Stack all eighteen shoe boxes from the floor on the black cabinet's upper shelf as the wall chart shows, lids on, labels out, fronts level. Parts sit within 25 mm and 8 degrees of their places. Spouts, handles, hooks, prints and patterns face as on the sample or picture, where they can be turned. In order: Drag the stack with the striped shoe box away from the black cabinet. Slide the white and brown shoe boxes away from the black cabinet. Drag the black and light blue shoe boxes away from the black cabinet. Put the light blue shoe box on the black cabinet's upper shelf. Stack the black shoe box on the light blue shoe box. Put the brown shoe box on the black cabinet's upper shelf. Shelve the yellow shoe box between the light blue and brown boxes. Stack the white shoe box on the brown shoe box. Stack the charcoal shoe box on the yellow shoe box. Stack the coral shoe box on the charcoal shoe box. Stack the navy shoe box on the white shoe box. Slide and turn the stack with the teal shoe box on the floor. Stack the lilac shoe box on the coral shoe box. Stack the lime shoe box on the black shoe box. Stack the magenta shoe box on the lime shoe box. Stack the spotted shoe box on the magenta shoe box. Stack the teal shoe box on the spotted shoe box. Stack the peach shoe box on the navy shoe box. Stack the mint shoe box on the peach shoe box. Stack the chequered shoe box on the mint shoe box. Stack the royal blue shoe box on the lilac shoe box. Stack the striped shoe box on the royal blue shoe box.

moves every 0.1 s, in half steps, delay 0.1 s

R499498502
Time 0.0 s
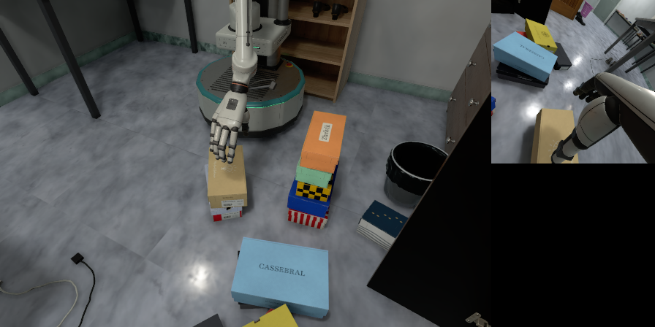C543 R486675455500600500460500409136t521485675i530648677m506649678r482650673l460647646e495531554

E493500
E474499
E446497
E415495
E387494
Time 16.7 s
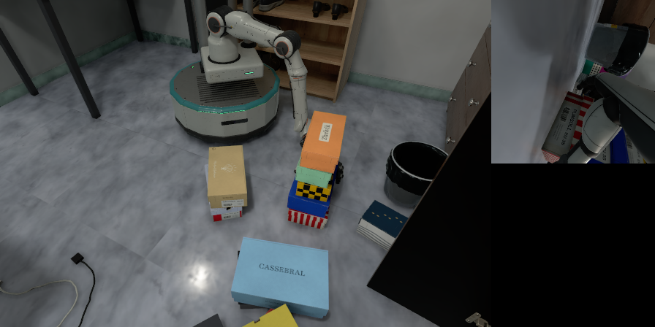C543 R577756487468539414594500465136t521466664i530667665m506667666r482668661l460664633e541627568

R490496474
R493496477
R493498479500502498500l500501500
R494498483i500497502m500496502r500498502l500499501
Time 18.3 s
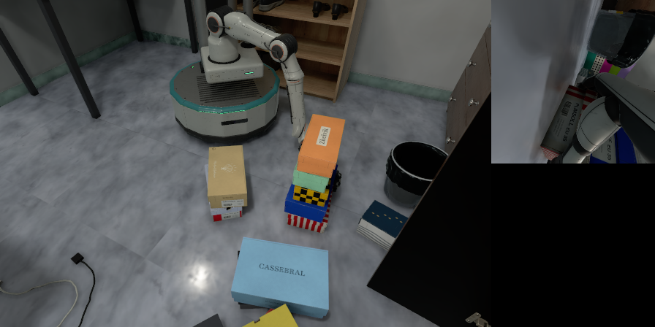C543 R574755476467539414593499464136t522473667i530657672m506658672r482657669l460664633e536628562

R496498493t500502501i500496502m500498501
R499498496t499503501i500495502r500499500l500498501
Rt499504502r500501500
Rt499504502i500495502m500499500
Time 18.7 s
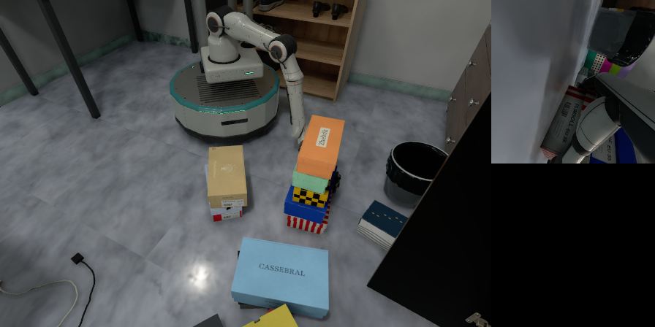C543 R573756475467539414593499464136t522474668i530656672m506656674r482655669l460663634e535628561

Rt500505502i500495502m500498500l500503498
Rt500505502i500494503m500498501r500499500l500504497
Rt500505502i499493503m500497501l500502498
Rt500505502i499491503l500498501
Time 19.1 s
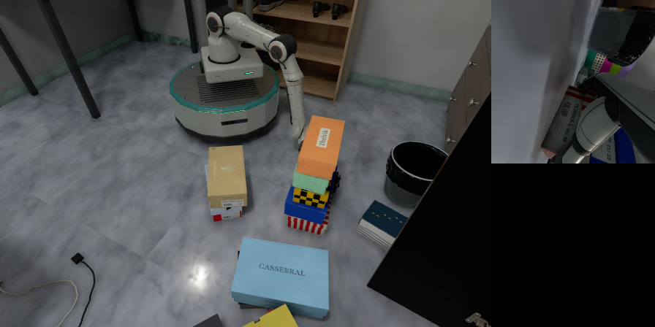C543 R573756475467539414593499464136t522476669i530656672m506656674r482657669l460665632e535628561

Rt500507502m500496501l500497502
Rt500508502i500491503l499498502
Rt500510503m500496501l499499501
Ri500491503l499494504
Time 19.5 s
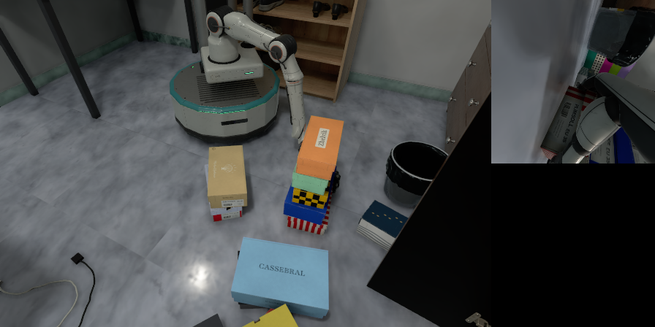C543 R573756475467539414593499464136t522476669i529654673m506655674r482656669l461658638e535629561

R500498502m500495501l500499501
R501498504t499509502i500489504m500494501r500498501l500499500
R501498506i500488504m500493501l500500501
Rt499510502r500497501l500496503
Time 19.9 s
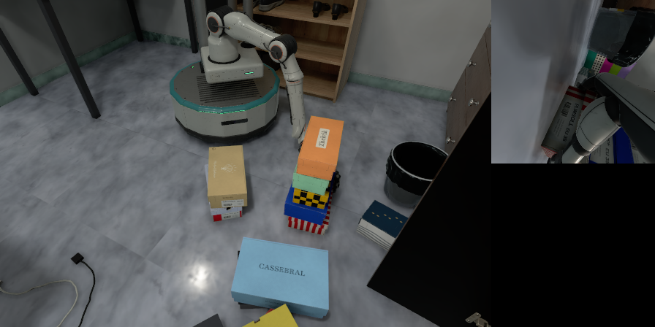C543 R573755475467539414593499464136t522478670i529656673m506656674r482657668l460657639e535628562

Ri500487504m500492501r500496501l500493505
R500498502t499511502l500499501
Ri500487504m500491501l500495503
Rt499512503m500491502r500496502
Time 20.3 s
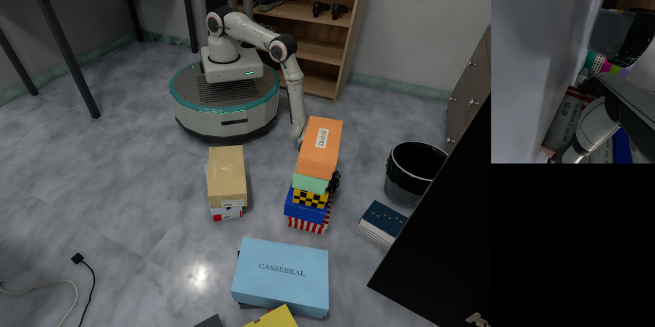C543 R573755476467539414593499464136t522479670i529655673m506656674r482656668l460652643e536628562

hold
Rt498514503i500486505m500490502r501494502l499500500
hold
Rt498515503i500484505m500489502r501492502
B500499501
Rt498516503i500482505m500488502 B498494509
B494483524
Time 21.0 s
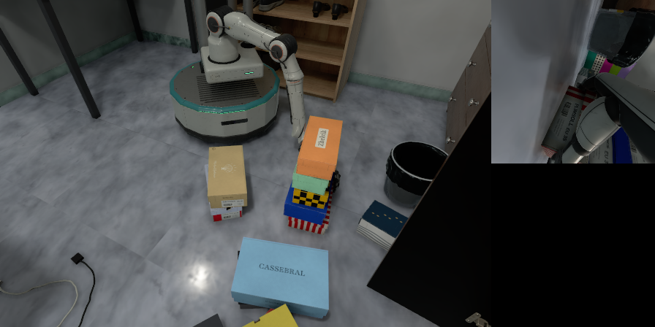C543 R573755476467539414593500464136t522479671i529655673m506656674r482656669l460650644e536628562

Rt498518503m500487502 B489471540
B486461553
B484455562
Rt498517503i500485505r501492503l501499501 B483452567
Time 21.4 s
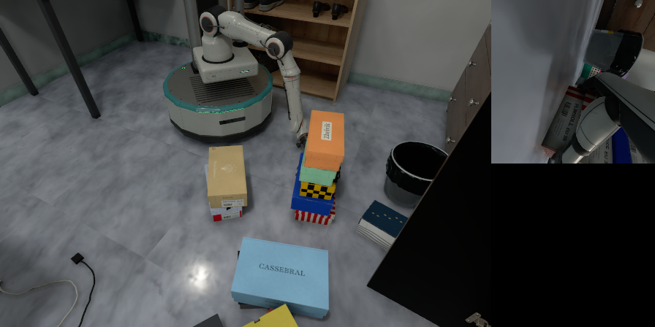C543 R578756490477539411597500474136t522480671i530654673m506655675r482656669l460650644e531628572

B484452567
B485454563
Rr501490503l500498501 B487461554
B489471542
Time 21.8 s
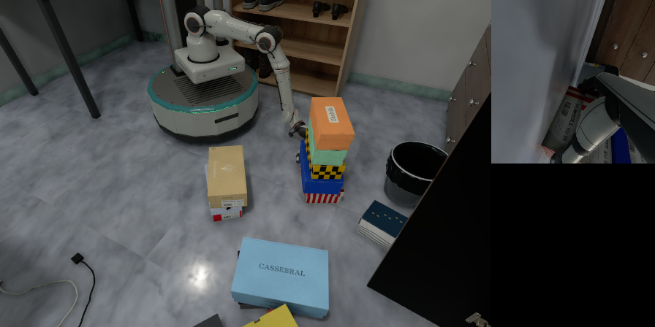C543 R582756518495539408600500494136t522480671i530655673m506655675r482657669l461649645e519628588

B493482527
B498493513
Rr501489503l500501500 B505506513
B513518526
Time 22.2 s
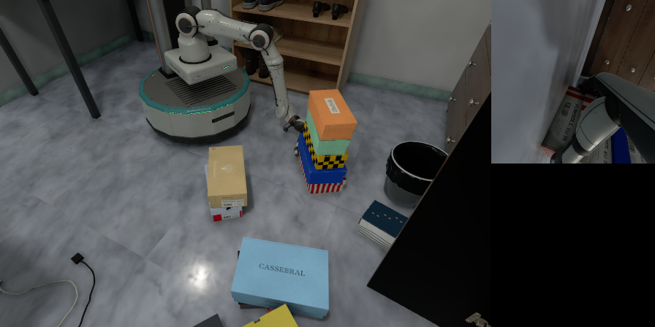C543 R582756530503539408600500503136t522480671i530655673m506655675r481656669l461647645e514628595

B519529543
B524536555
B527541563
Rm499487502r502489503l499501499 B527541563
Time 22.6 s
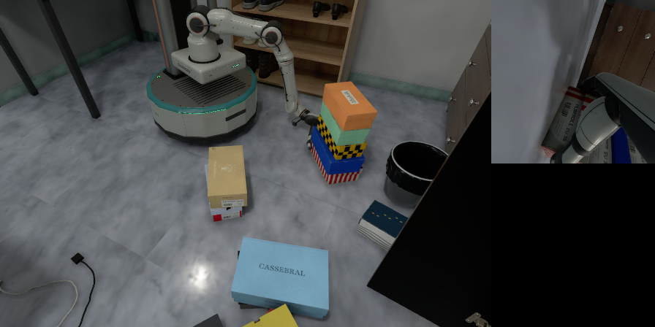C543 R605756550514539409599500515136t522479671i529655673m506655675r481656669l461647646e530628606

B524537559
B519529547
B513519532
R500498500501498498500r502488504 B506509515
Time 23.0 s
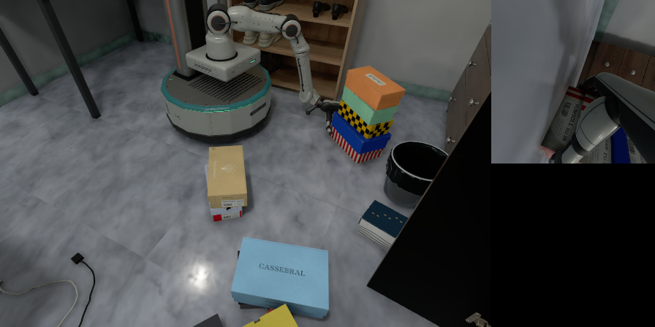C543 R636755584529539413595500531136t523479671i529655673m506655675r481656670l461645647e552628627

hold
hold
Rt496517503m499486502r503486504l498503498
hold
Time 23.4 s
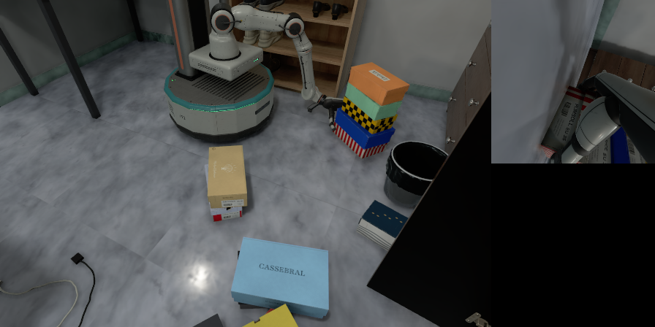C543 R640755590532539413594500534136t523480671i530655673m506655675r481656670l461645647e555628631

hold
R508498497500494500500
R515498497500488500500
R525498495501482498500
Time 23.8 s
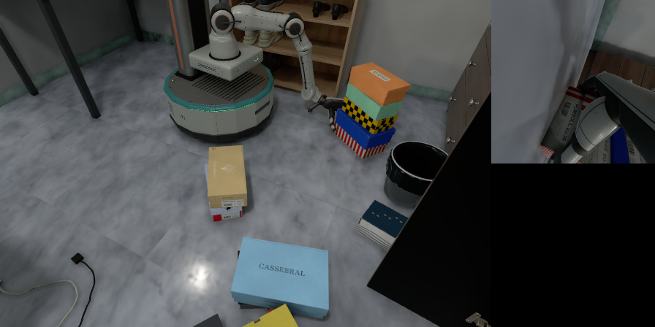C543 R641755590533539414593501536136t524479671i529655673m506654675r481655670l460644647e555628630

R531498493501476498500
R532496494501470498500
R531496493501466498500t494518503i501485505
R527496496501466498500
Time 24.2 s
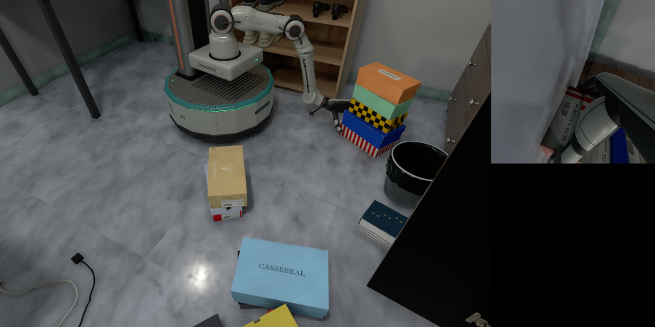C543 R648755589548539421585501552136t524479671i530655673m506655675r481655670l460644648e555628623

R522496496501466498500t493518503l500505497
R514496498501466498500
R509498500501464498500
R502498501501464498500
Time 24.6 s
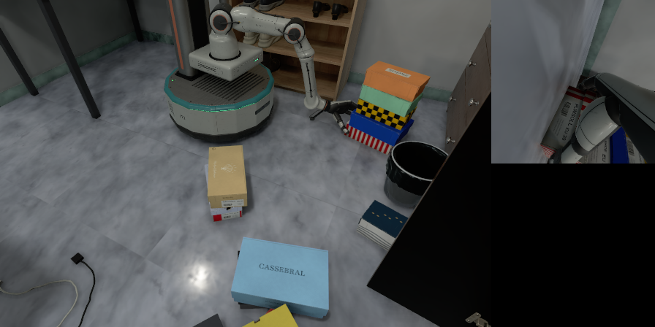C543 R653755590565539435571500571136t524479672i530655673m506655675r482656670l461646647e554628613

R496496500503464499500
R490496502503464499500
R484498501501464498500
R474498502501464498500
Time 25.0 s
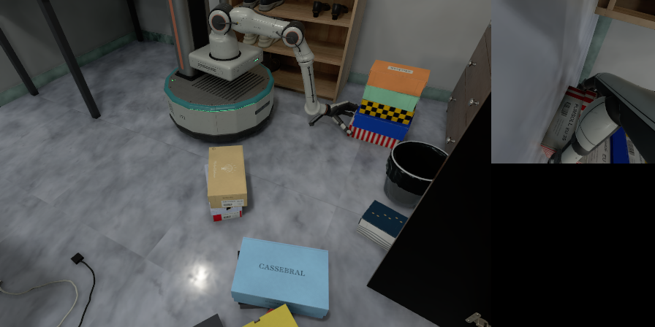C543 R652755591579539454550500586136t523479672i530655673m506655675r482656670l461646646e552628603

R467498503500464500500
R465498502500466500500
R463500501500470500500
R468500501500476500500
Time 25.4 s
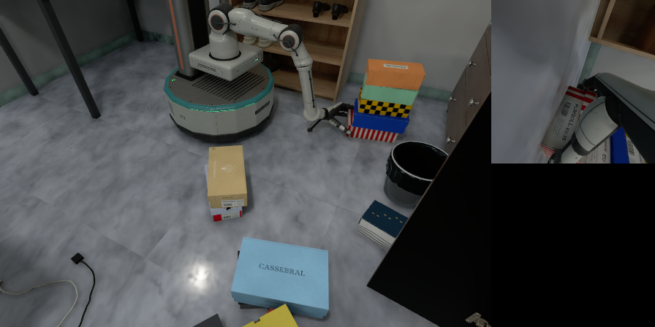C543 R646755593589539475528500596136t524479672i530655673m506655675r482656670l461646646e548629592

R475500500500484500500
R487500500500492500500
R495500502
hold
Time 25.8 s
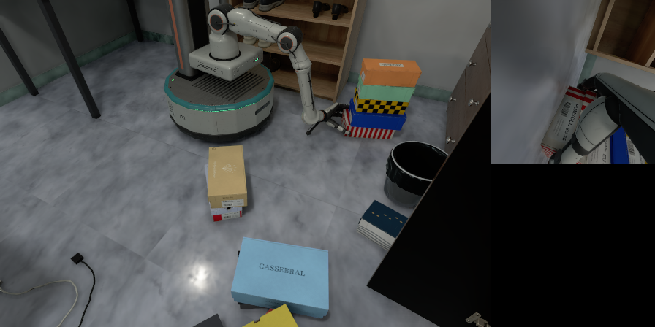C543 R642755593590539484518500598136t523479672i530655673m506655675r481656670l461646646e546629587

hold
R500498500
hold
hold
hold
R500498500500500500500
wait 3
Rt496512502i500489503m500490501r503490503l499502499
Rt499503501i500497501m500497501r501497501l500501500
Rt500499500i500501500m500501500r500501500
Rt500498499i500501499m500501499r500501499
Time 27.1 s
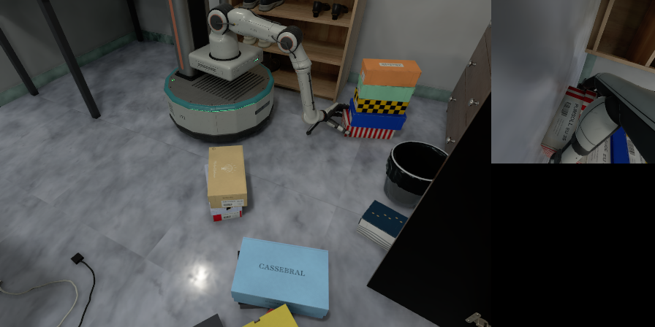C543 R642755593590540483518500598136t523479671i530656672m506656675r482657670l461647646e546629587

Rt500499498i500500499m500501498r500501499l500501499
Rt499499498i500501499m500502498r500502498l500502499
Rt499496497i500506496m500508494r501508494l500508495
Rt499489493i500509493m500510492r501509492l500513491
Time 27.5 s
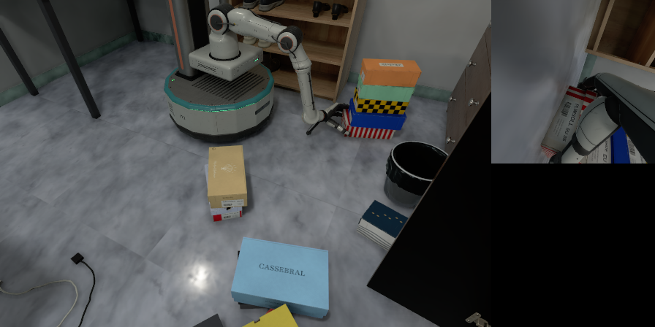C543 R642755593590540483518500598136t524476669i530658671m506658673r481659668l461648645e546629587

Rt499491495i500507495m500507494r501507494l500513490
Rt497496498l499509492
Rt499500500
R495498502
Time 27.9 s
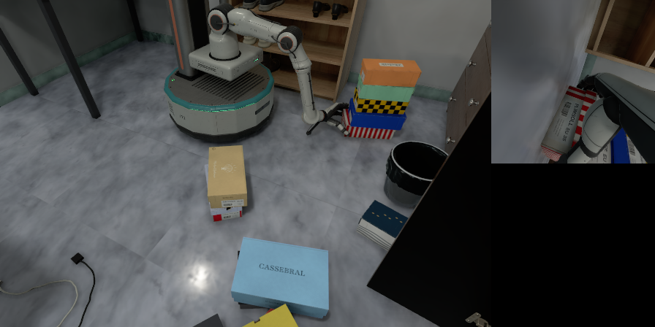C543 R642755593590540483518500598136t522466664i530667665m506667666r482668661l461662635e546629587

R486498504
R479496505l499504497
R473494504
R463494506
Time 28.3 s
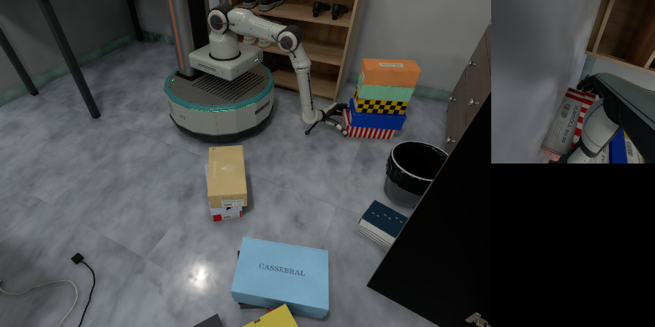C543 R639755594590540483518500598136t522466664i530667665m506667666r482668660l461661636e546628587

R454492505
R447482506
R442472508
R443464509
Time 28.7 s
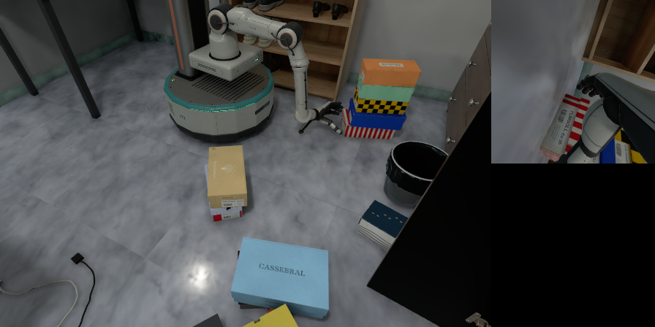C543 R629753595590540483518500598136t522466664i530667665m506667666r482668660l460663634e546623584

R449462507
R461466505
R473474504
R487486502
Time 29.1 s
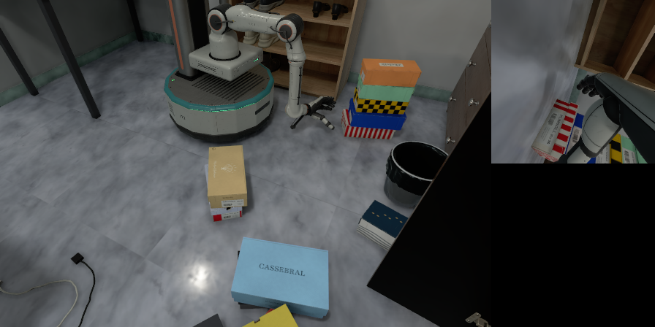C543 R618746597590540483518500598136t522466664i530667665m506667666r482668660l460663634e544613581

hold
hold
Ri500499501l500498502
R499496493495500502500t500505504i500493505m500495505r500494505l500493506
R497492485489500508500t500512508i500488508m500489508r500489508l500488509
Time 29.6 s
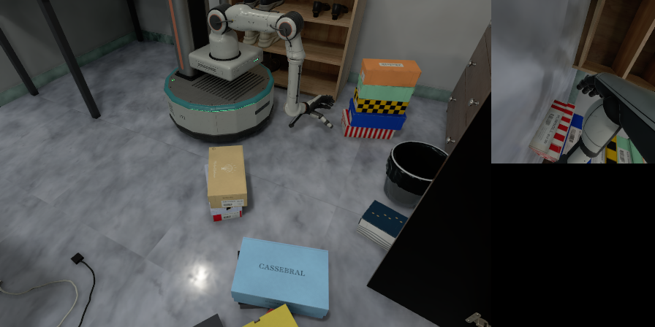C543 R617744597590540483518500598136t522466664i530667665m506667666r482668660l460663634e544612581

R492488476484502514500i500487508m500488508r500488508l500487509
R489486469477504517500t500505502i500488507m500487507r500487507l500489507
R484482462474504520500t500499499i500489505m500488504r500488505l500491505
R479478458471502521500t500504502i500489504m499489503r500489503l500498502
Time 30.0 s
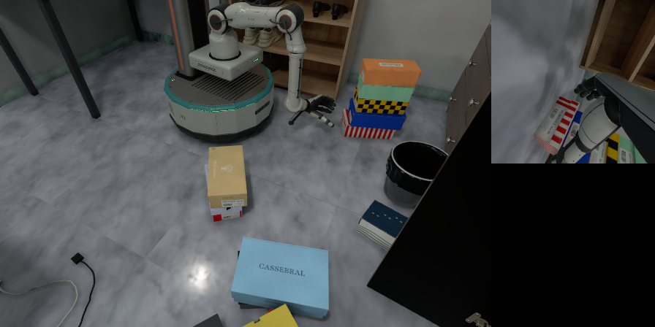C543 R615743592586545477518514597136t521478672i530653675m506654675r482654670l461648645e543603582

R477476454470500523500t500510505i500497501m499497501r500493501
R473476452469500524500t500511505i500497500m500497500
R471474448469502524500t500503501i500499500m500499500l500500501
R470472446469502524500t500505500i499494501m500496500l500497502
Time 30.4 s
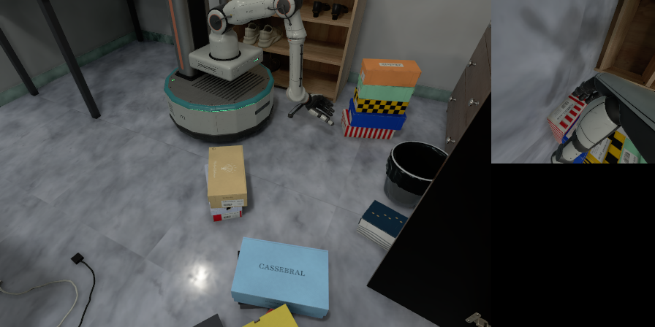C543 R609739582579551466514539591136t521485675i530644678m505645678r482643673l460646646e540588584

R466472444471500525500t500504501i500499500m500499500
R464474440471500525500
R459474436470502527500
R457476436472502528500i500501500
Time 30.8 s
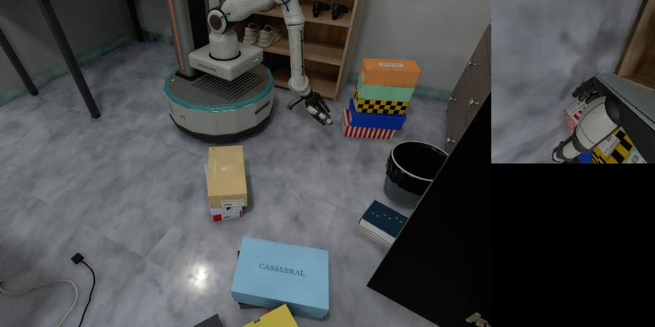C543 R601734569570556455504560580130t521490676i530641678m506642678r482643673l461643648e535575586

R456476438474502527500
R454480437476502528500
R450482440479502527500
R452486445482502526500
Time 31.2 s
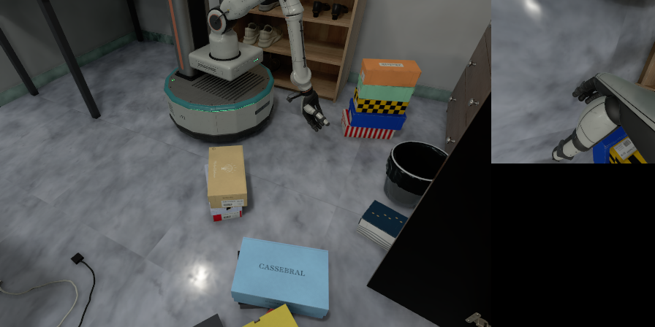C543 R591729554559559445489574567130t521490677i530642678m506642678r482643673l461643648e531568588

R464490461487504520500
R475494471492504516500
R482494475493504512500
R483494477494502511500
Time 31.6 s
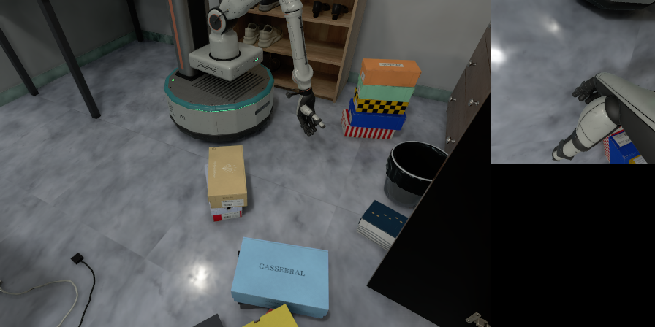C543 R581728545550562439478577559130t521490677i530642678m506642678r482643673l461643648e529566587

R476494476495502513500
R460494463492502520500
R445496453491502527500
R433498447491504534500
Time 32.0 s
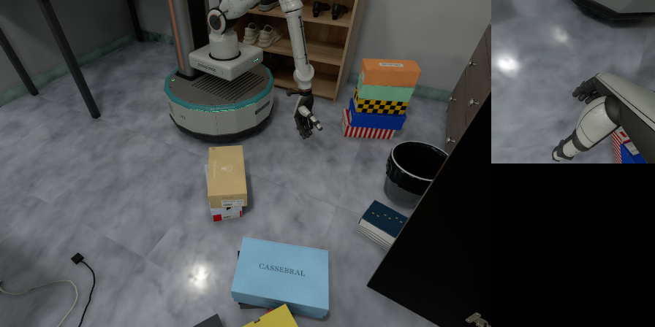C543 R575727539542563435469577556130t521490677i530642678m506642678r482643673l461643648e529565586

R428498448492506537500
R421500449494506537500
R417504452496508538500
R417506456498510538500
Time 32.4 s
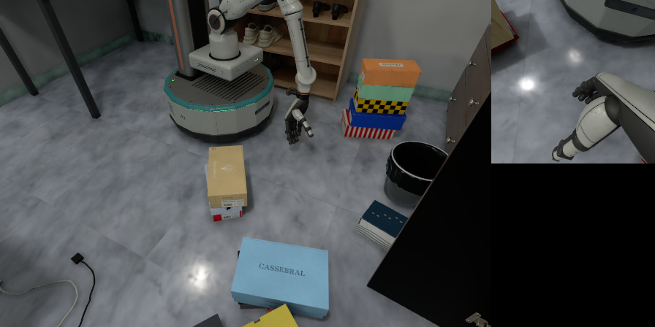C543 R558727528524569432451569553130t521490677i530642678m506642678r482643673l461643648e528568582

R418508462498510538500
R422508468500510534500
R430506474502510530500
R447504481503508524500
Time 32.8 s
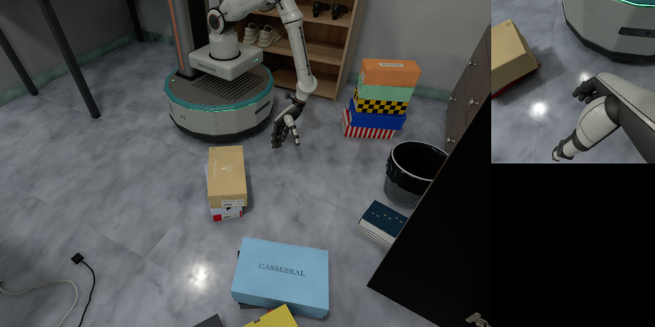C543 R539729520501573432437553557130t521490677i530642678m506642678r482643673l461643648e528574576

R463504489501506519500
R480502494
hold
hold
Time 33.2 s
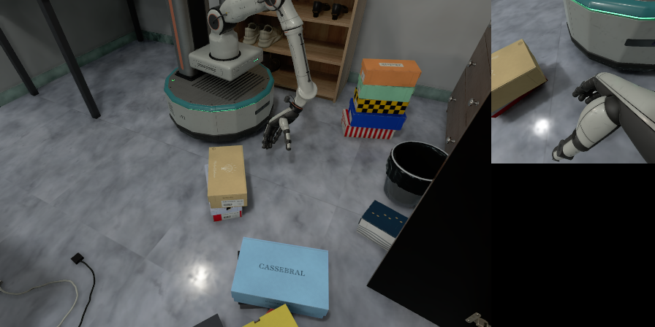C543 R530730517488574434433543560130t521490677i530642678m506642678r482643673l461643648e528579573

hold
B503501497
B510504489
B521509477
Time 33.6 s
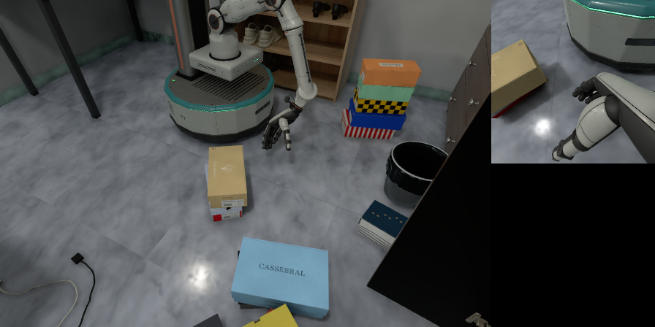C543 R530730516488573433434544561130t521490677i530642678m506642678r482643673l461643648e528579572

B532513466
R500500500 B541516457
B548518448
B555520441
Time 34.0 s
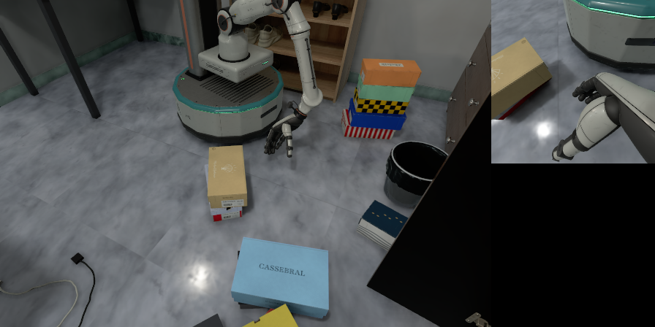C543 R531730504480573435441544567130t521490677i530642678m506642678r482643673l461643648e535579562

B558521437
B562522432
B562522432
B561522434
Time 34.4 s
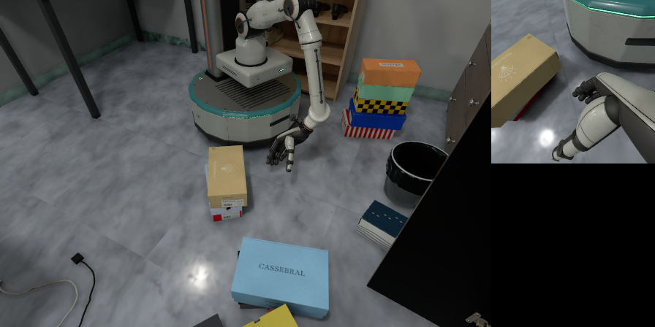C543 R530730482468573440455544578130t521490677i530642678m506642678r482643673l461643648e545579539

B558521437
B553519443
B547517449
B538514458
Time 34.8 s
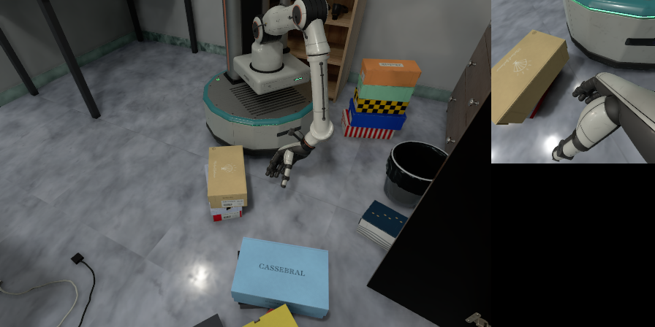C543 R526730462458574447470544585130t521490677i530642678m506642678r482643673l461643648e551579514

B529511467
R500498500500500500500 B519508479
B508504490
hold
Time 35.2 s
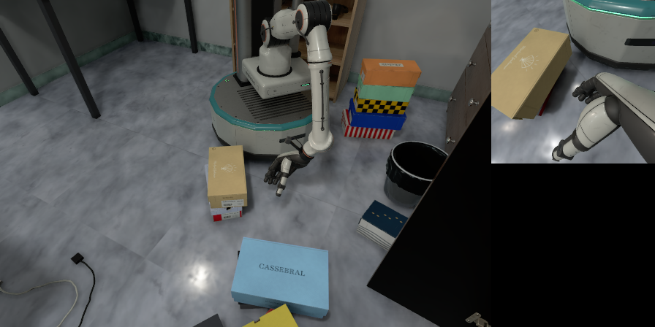C543 R522730453453574451478543587130t521490677i530642678m506642678r482643673l461643648e552579501

hold
hold
hold
R488500503504502504500
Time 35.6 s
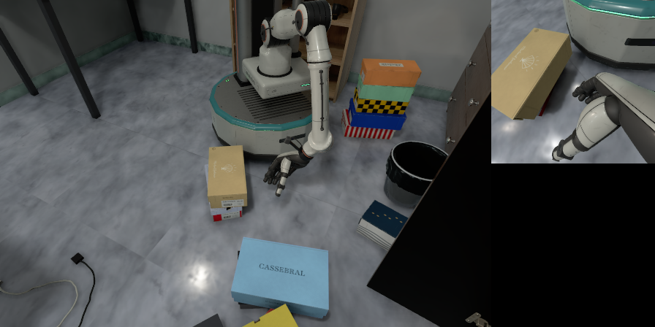C543 R522730454453574451478544587130t521490677i530642678m506642678r482643673l461643648e551579501

R475502509509504507500
R461506514513506511500
R451508517518510514500
R442512522522514516500
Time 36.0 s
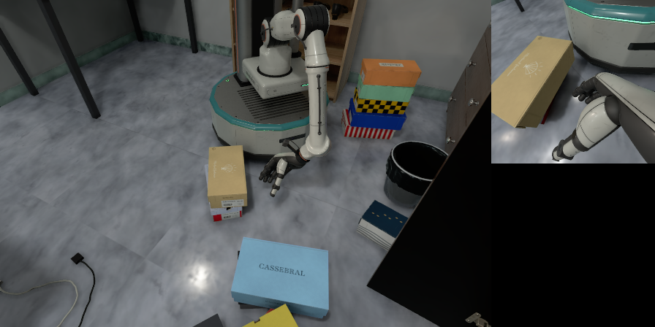C543 R515731456447574459478535591130t521490677i530642678m506642678r482643673l461643648e550582499

R438512526524516516500
R441512528524516516500
R447514528524518514500
R453514529521518512500
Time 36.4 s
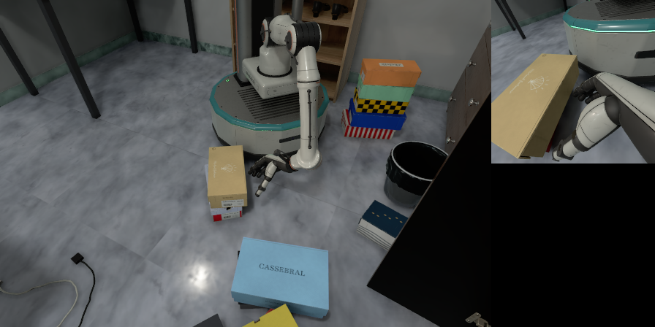C543 R502734463436574480487515598130t521490677i530642678m506642678r482643673l461643648e545593494

R462512526519516510500
R474510521515514509500
R483508514509510505500
R491504507504504504500
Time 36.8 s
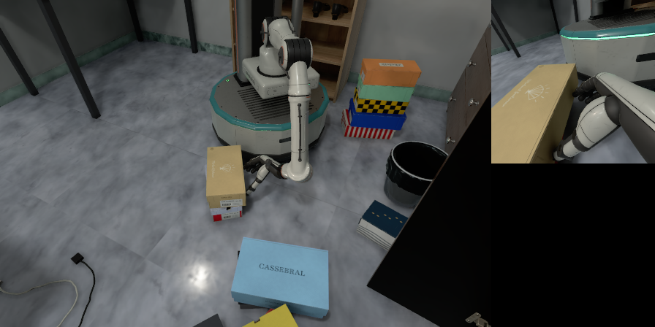C543 R495736469430572498498501600130t521490676i530642678m506642678r482643673l461643648e539605491

Rt501501500
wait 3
R498498500
R496498500t501501501
hold
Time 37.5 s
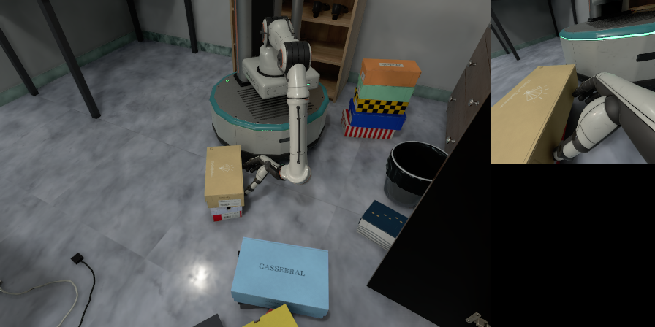C543 R494737470429571499499500600130t521491676i530642678m506642678r482643673l461643648e538607491

R498500498
hold
hold
R496506500
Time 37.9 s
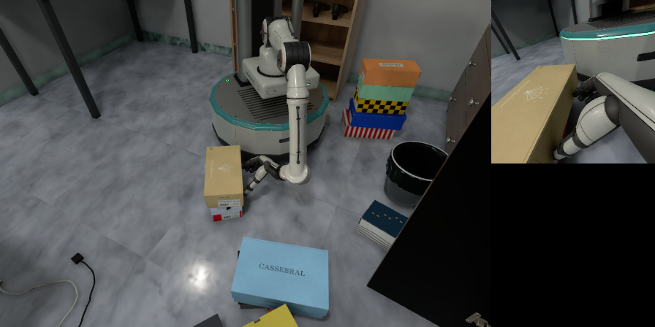C543 R494737469429571499499500600129t521491677i530642678m506642678r482643673l461643648e538607490

R494514501t501500499
R494522501
R492530501
R490536499t500499500
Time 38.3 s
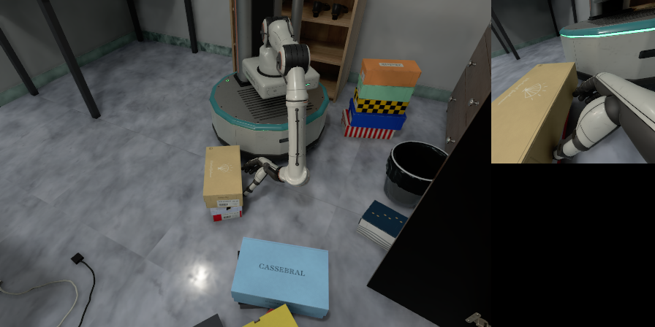C543 R493739469429571499499500600129t522492677i530642678m506642678r482643673l461643648e538610490

R488540499
R490538499
R492532501
R494522501
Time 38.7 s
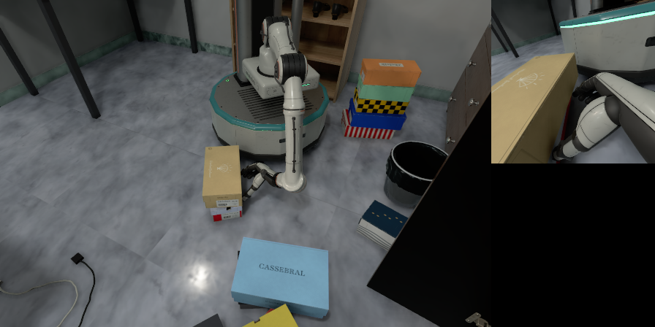C543 R490748469429571500499499600130t522491677i530642678m506642678r482643673l461643648e536619490

R494516501
R496508498
hold
R500500500
